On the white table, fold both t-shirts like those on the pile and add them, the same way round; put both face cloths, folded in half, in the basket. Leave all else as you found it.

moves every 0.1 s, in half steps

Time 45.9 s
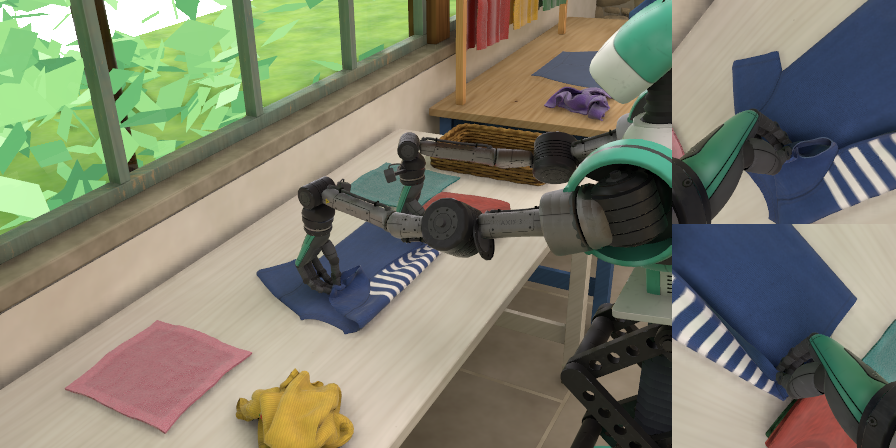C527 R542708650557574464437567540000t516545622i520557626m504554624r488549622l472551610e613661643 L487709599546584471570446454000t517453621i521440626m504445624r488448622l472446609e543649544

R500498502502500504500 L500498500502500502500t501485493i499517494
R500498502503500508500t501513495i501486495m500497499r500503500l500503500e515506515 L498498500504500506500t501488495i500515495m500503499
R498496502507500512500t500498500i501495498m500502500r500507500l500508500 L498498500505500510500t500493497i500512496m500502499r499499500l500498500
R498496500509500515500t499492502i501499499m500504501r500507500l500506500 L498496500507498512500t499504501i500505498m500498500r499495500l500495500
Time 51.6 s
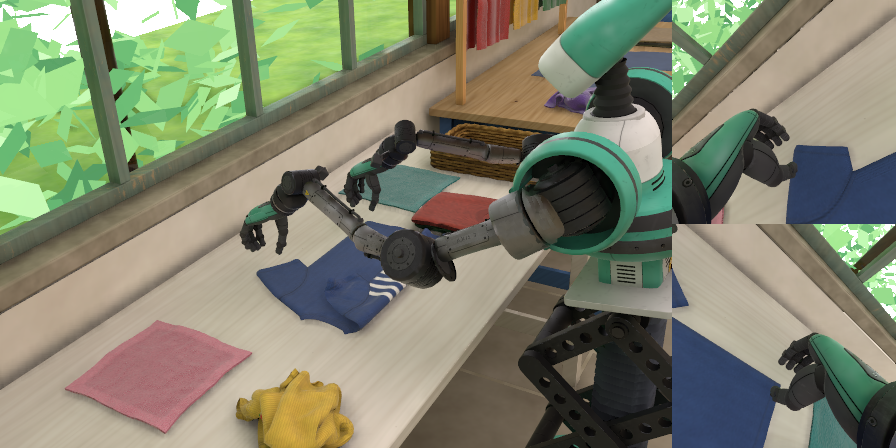C527 R504697675495600504416493554035t515522624i521572625m504572625r488573622l472574610e611668663 L450698624495600504583506445035t515478624i521428625m504428625r487427622l472425609e524662542

R510536495495500492500 L496536508494500494500
R508538495495500492500 L496538508495500492500
R506538496496502494500 L498538506496498494500
R502538496498500496500 L500538502
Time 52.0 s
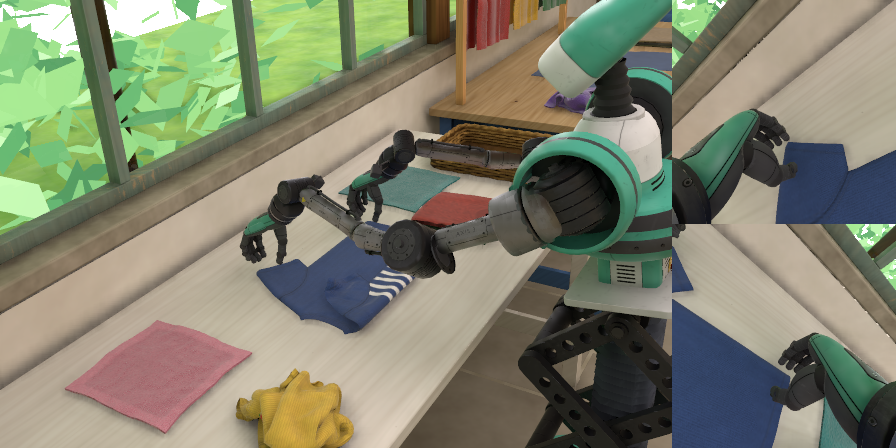C527 R506704674500600501416500555035t515522624i521572625m504572625r488573622l472574610e611670662 L450706626500600500584500446035t515478624i521428625m504428625r487427622l472425609e525660547

R502538498 L500538500498500500500
R500532500 L500530500
R500522500 L500520500
R500512500 L500510500
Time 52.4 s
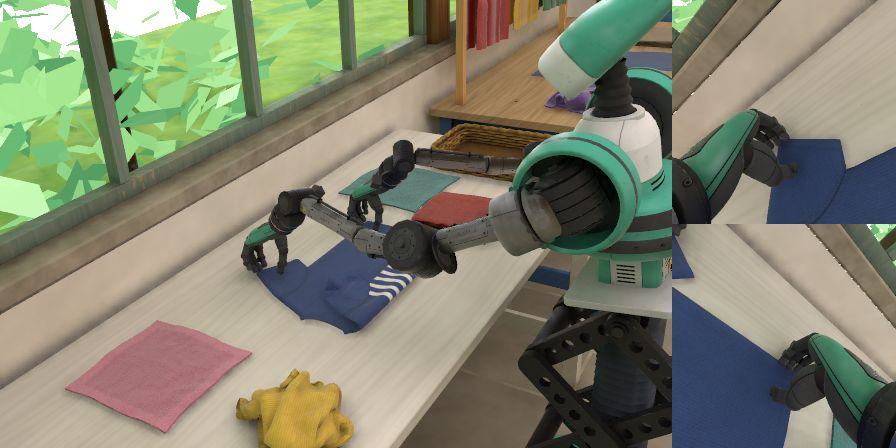C527 R506710674500600500416500554035t515522624i521572625m504572625r488573622l472575610e612672661 L450711625500600500584500445035t515478624i521428625m504428625r487427622l472425609e526661548

hold
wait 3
R502500500 L500500498
R502502500t500499500
R500504500
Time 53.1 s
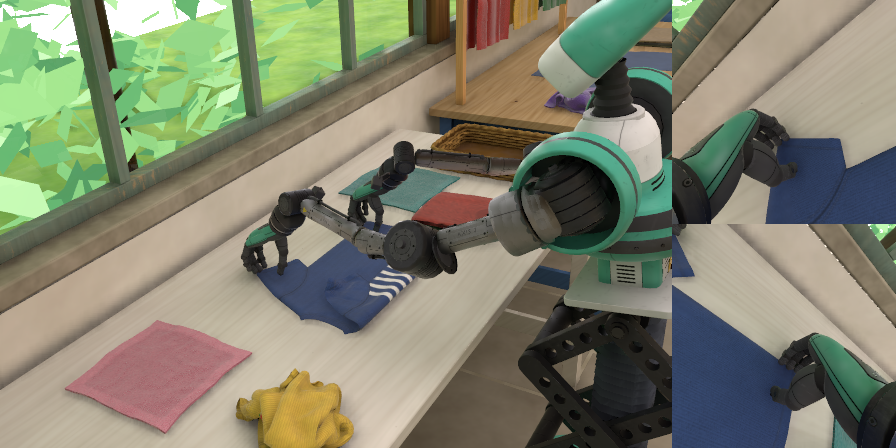C527 R506711674500600500416500554035t515522624i521572625m504572625r488573622l472575610e612672661 L450712625500600500584500445035t515478624i521428625m504428625r487427622l472425609e526661548

hold
hold
hold
L500502502
hold
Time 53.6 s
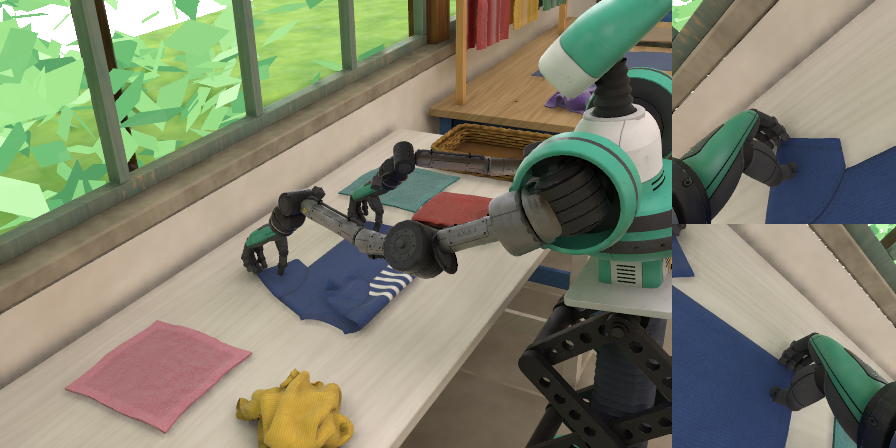C527 R506711674500600500416500554035t515522624i521572625m504572625r488573622l472575610e612672660 L450712625500600500584500445035t515478624i521428625m504428625r487427622l472425609e526661548

hold
hold
Rt501499500
L500502500
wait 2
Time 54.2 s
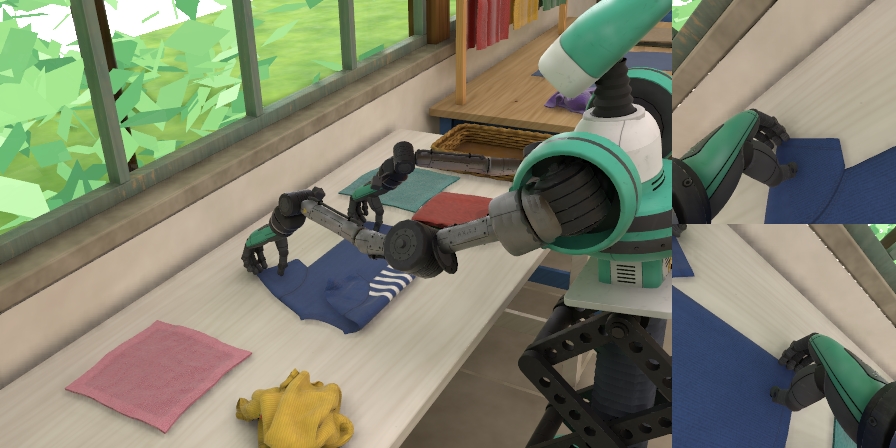C527 R506711674500600500416500554036t515521624i520572625m504572625r488573622l472575610e612672660 L450712625500600500584500445035t515478624i521428625m504428625r487427622l472425609e526661549

Ri499500500
hold
hold
L500500500
Ri500501500 L500502500
hold
Ri501501500m501500500
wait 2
Rt501500501 L500502498
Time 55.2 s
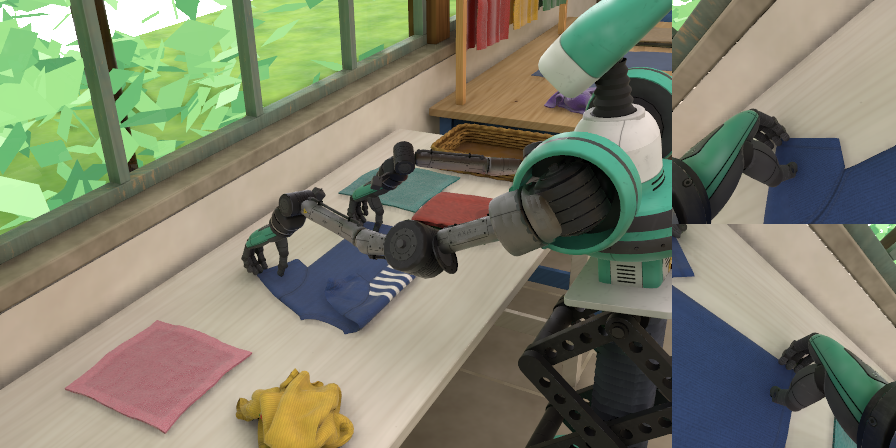C527 R506711674500600500416500554036t515521624i521572625m505572625r488573622l472574610e612672660 L450712625500600500584500445035t515478624i521428625m504428625r487427622l472425609e526661549

L500504498
hold
Rm499500500
Ri500499500
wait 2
L500504502
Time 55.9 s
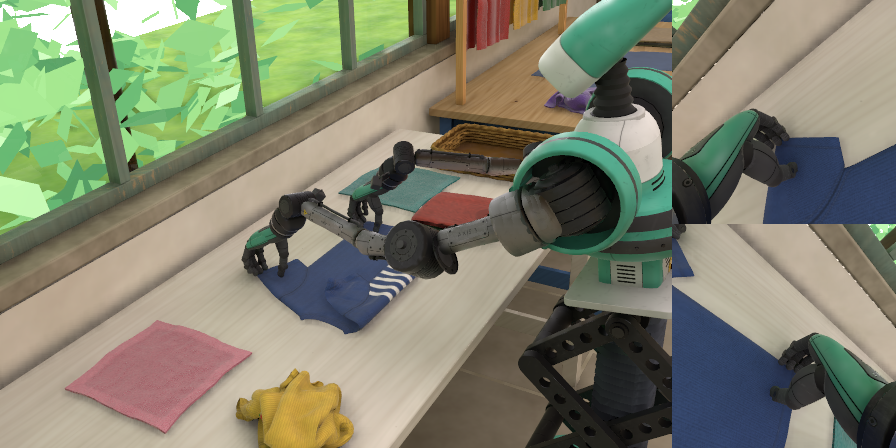C527 R506711674500600500416500554035t515522625i521572625m504572625r488573622l472575610e612672660 L450713625500600500584500445035t515478624i521428625m504428625r487427622l472425609e526661548

hold
Rt500500499 L500504500
Lt501501500
Rt500499499
hold
Rt500502500i500498500m500498500r500498500l501498500 Lt501498500i500502500m500502500r500502500l500502500
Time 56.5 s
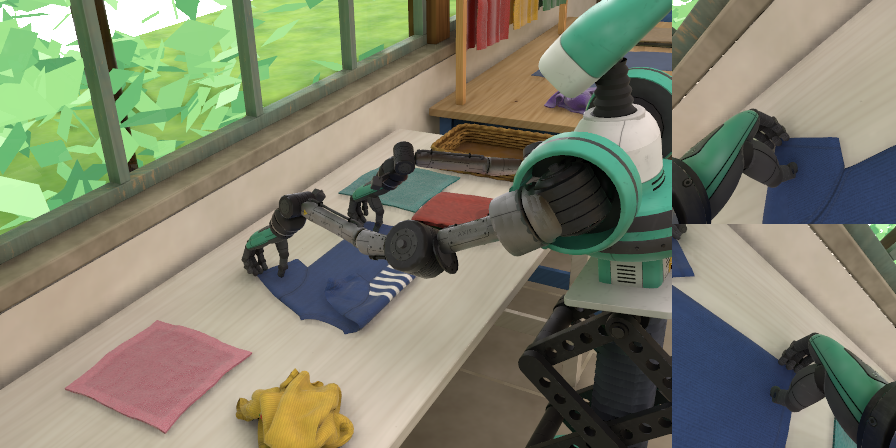C527 R506711674500600500416500554035t515521624i521572625m504572625r488573622l472574610e612672660 L450713625500600500584500445035t515478624i521428625m504428625r487427622l472425609e526661549

R502502498t500505500m500499500r500494500l501494500 L502504498t501495500m500501500r500505500l500505500
R504504498t501513498i500494499m500497499 L504506496t501487498i500506499m500503499r500505500
R506504496t502522494i499489497m501494498r500495500l500496500 L504506496t502478494i500511497m500506498r500504500l500504500
R506502496t503525492i499486496m501492498r500497500l500497500 L504504496t502474492i499514497m501508498r500503500l500503500
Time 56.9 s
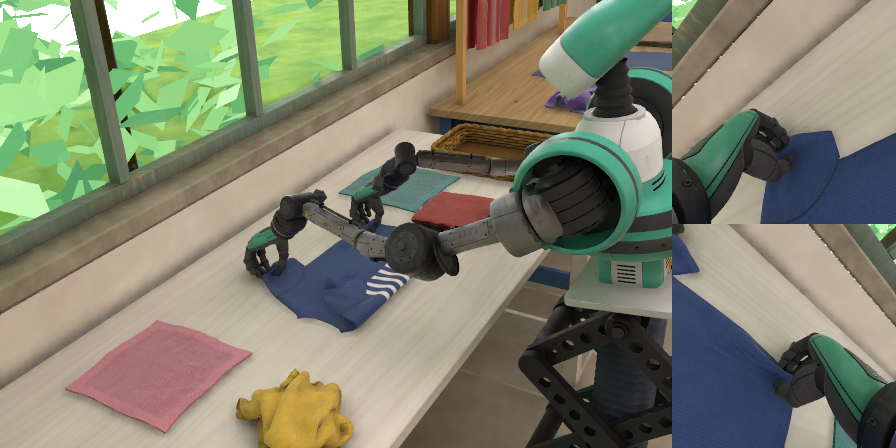C527 R507711673500600500416500554012t516538621i521563623m504567624r488566622l473569610e612673661 L450714625500600500584500445012t516462621i521437623m504433624r487433622l472431609e527662548

R504502496t502519493i499488497m500493499r500497500l500497500 L504504496t502481493i499511498m501507499r500504500l500504500
R504500498t501511496i500492498m500494499r500496500l500496500 L506502496t501489496i500508498m500506499r500505500l500505500
R506500496i500492498r500496500l500496500 L506500496i500508498m500505500r500505500l501505500
R506500496t501510496i500490497m500496499r500496500l500496500 L506502496t501491497i500509498m500504500r500504500l501504500
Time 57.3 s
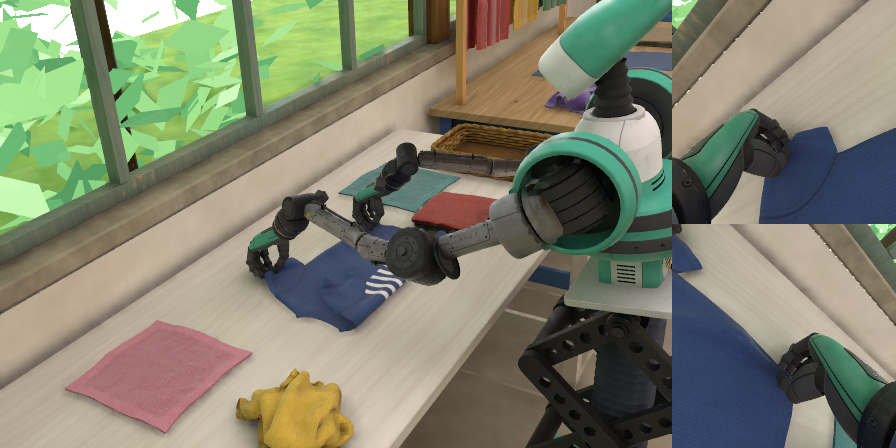C527 R508711673500600500416500554001t517545619i521560623m504561623r488562622l473564610e613673661 L451714624500600500584500445000t517454619i521440624m504440623r487438622l472437609e527664546

R504500496t501511495i500489497m500495499r500497500l500497500 L504502496t501491496i499510497m500504499r500503500l500503500
R504500498t501512495r500497500l500497500 L504502494t501489495i499511496m500504499r500503500l500503500
R506500496t501513495i500488497m500495499 L504502494t502488495i499513496m500504499r500503500l500503500
Rt501514494i499488496m500495499r500498500l500498500 L506502494t502487495i500513496
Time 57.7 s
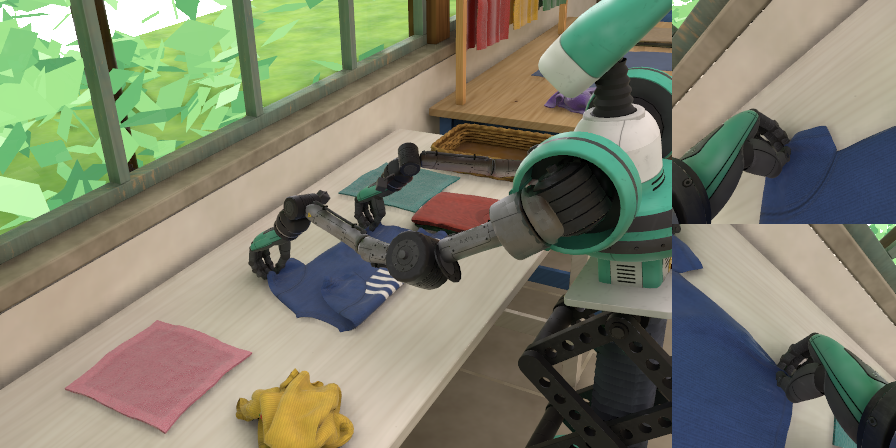C527 R509711672500600500416500554000t517545620i521560624m504560624r488558622l472560610e614673661 L452713624499600500584500445000t516453619i520440624m504443623r487442622l473440609e527665545

R504502496t501515494i499486496m500494499r500497500l500498500 Lt502487494m500504499r500502500l500502500
R504502498t501515493i499486495m500493498l500497500 L504504498t502486494i500515495m500504499r500502500l500502500
Rt501516493i499485495r500498500 Lt502486493m500505499r500502500l500502500
Rt501517492m501493497r500498500l500498500 Li499516495r500502500l500502500
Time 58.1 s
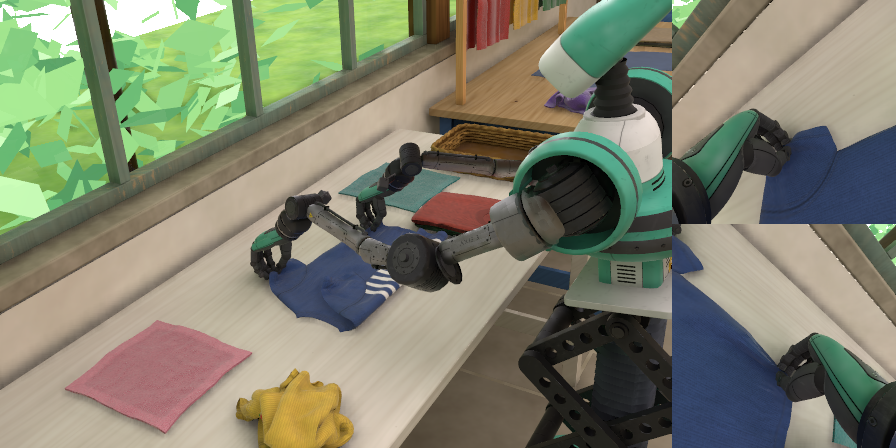C527 R509711672500600500416500554000t517544621i520559625m504559624r488555622l472557610e615674661 L453713623499600500584501445000t517453620i521440625m504445623r487445622l472443609e527666544

Ri500484494 Lt501485493r500502500
Ri500484494m501492497r500498500l500498500 Li499516494m500504498l500502500
Rt501518492 Lt502484492i499517494m500505498r500502500
Lt502483492
Ll500501500
Ri499483494m500492497r500499500
Rt501519491 Lt501482491i498518493m501505498r500501500l500501500
R500496500502500504500l500499500 L502488498502500502500
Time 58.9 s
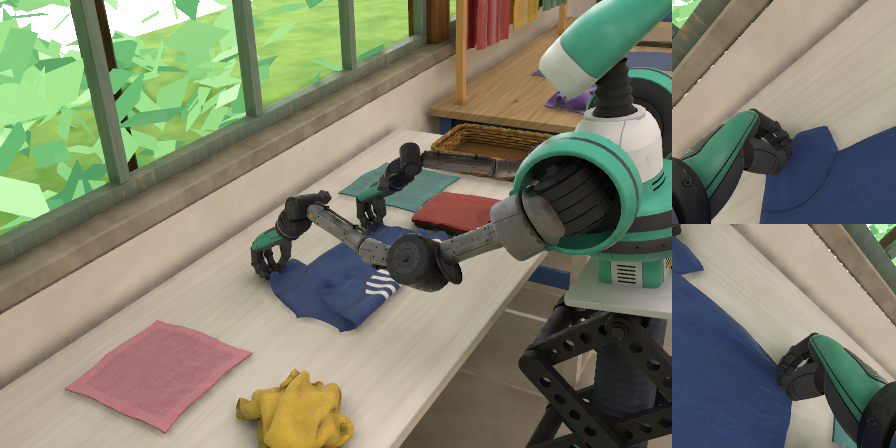C527 R510711672500600500416500554000t517544621i520559626m504558625r488553622l472555610e615674661 L453713623499600500584501445000t518453621i523441626m504446623r487448622l472446609e527666544

R500484500505500508500i500482493m500491496r500499500 L506464496504500506500i497518493
R502476500507500512500t502520490 L510446493507500510500l500501500
R504474496509502515500r500499500l500499500 L517444489507500512500
R508480495509500515500 L523450483507500512500
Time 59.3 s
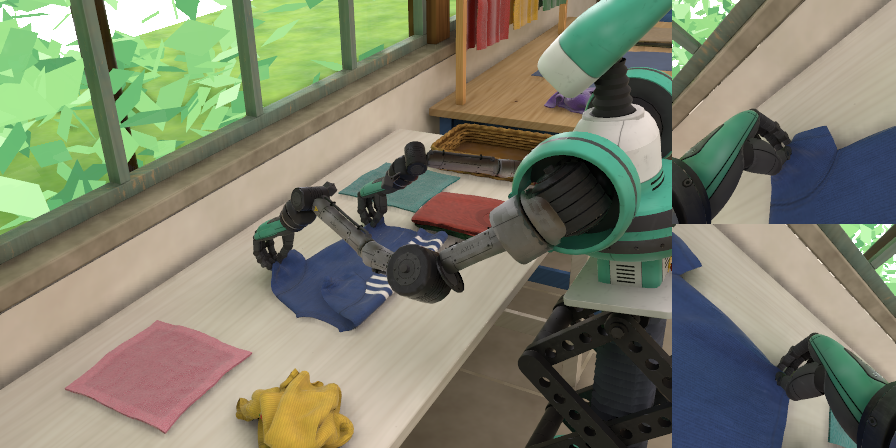C527 R510707672492600505417491554000t517544621i520559626m503557625r488552622l472554610e618675662 L455705622493600504584508446000t517453621i521441626m504446623r487448622l472447609e527669538

R508482495509500513500 L527452484507500512500
R508484495507500512500 L531458480507500510500
R510484495507500512500r500499500 L535462478507500510500e505516450
R512488493509500515500m501495498e528504508 L540468474507500510500
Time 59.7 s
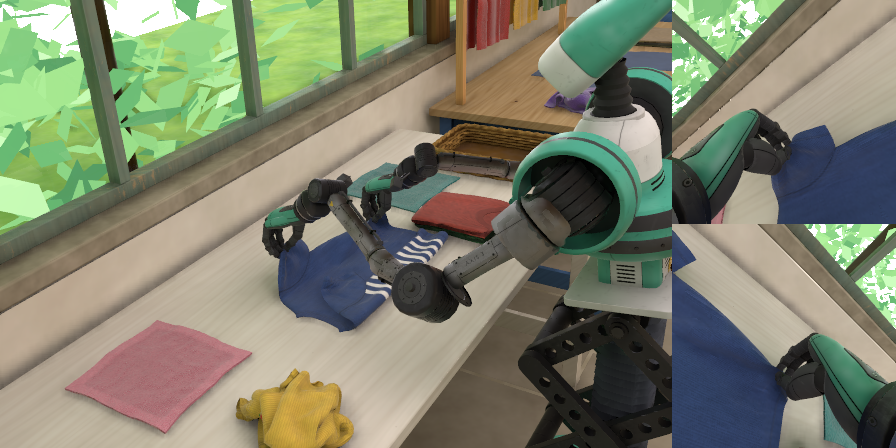C527 R511704671483598511418480553000t517544621i520559626m503554624r488552622l472554610e623677663 L460696618485598510582518446000t517453621i521441626m504446623r487448622l472447609e528673528

R512488493509500515500 L542472473507500512500
R513492491509500513500t501520490 L544478471507500512500
R513494491507500512500i500481493 L548484471507500510500
R515498491507500514500l500499500 L548490469507500510500
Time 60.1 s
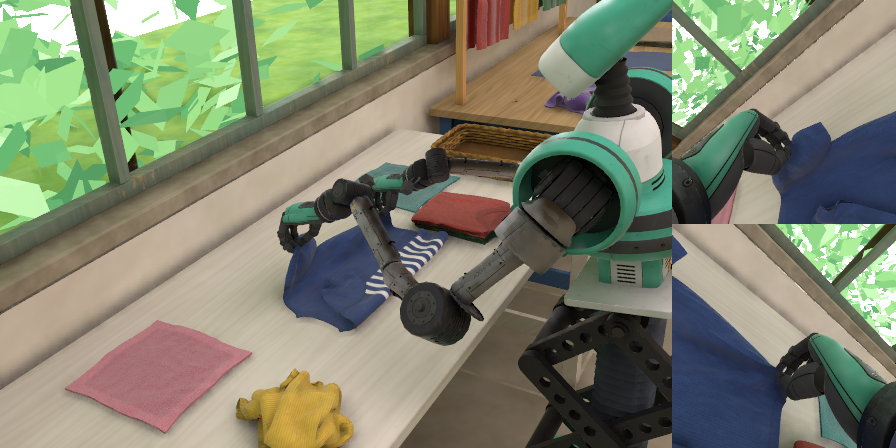C527 R513702669474595517420469552000t518545621i521559626m504554624r488551622l472554610e629678663 L469691613476596515580528448000t517453621i521441626m504446623r487448622l472447609e531677517

R515498491509500515500t501521490 L548496469507500510500
R515502491509500513500m500496498 L550504469507500512500
R513504491509500513500m500496498r500499500 L550510469507500512500
R512506493509500515500m500496498 L548516469507500510500
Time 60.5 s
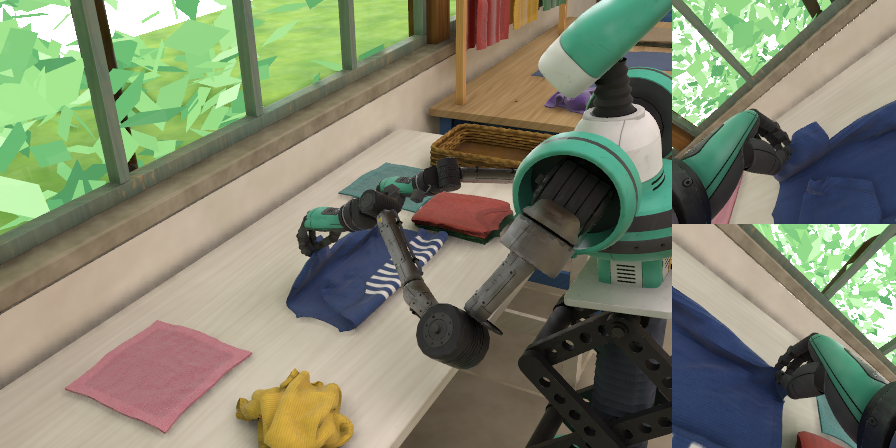C527 R516702668465591523424458549000t519545622i523559626m504552623r488551622l472553610e635680663 L479691607468592521578538450000t517453621i521441626m504446623r487448622l472447609e538681506

R512510493509500515500t500521490i497480492l500499500 L544520471507500510500
R512512493507500512500m501496499 L542526473507500510500
R512514493507500512500i496480492 L542532475507500512500e539508450
R513512491509500515500r500499500 L540544476507500512500
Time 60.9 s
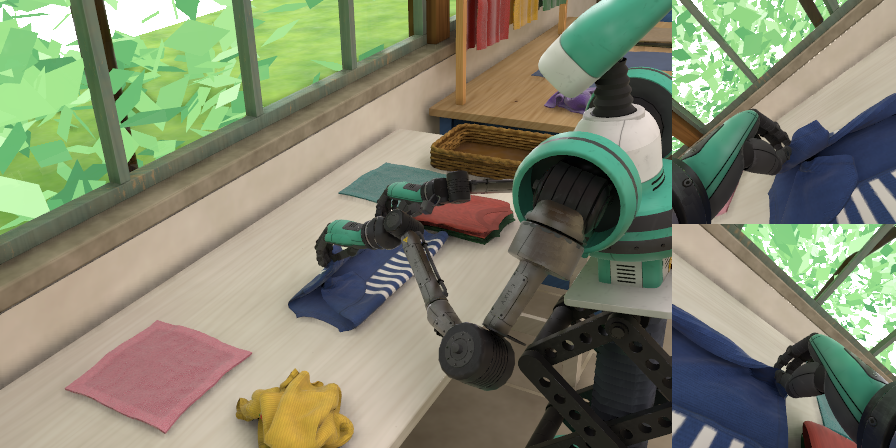C527 R518704666457586528428448547000t519546622i524560627m504551623r488550622l472552610e640683661 L487696601460588526574547452000t517453621i521441626m504446623r487448622l472447609e546684496

R515510489509500515500t500521489i496479492m500496498l501499500 L537554478507500510500
R510506493505500510500 L525544484505500508500
Rm500495498 L512520493
R500500500i497478491 L502504498
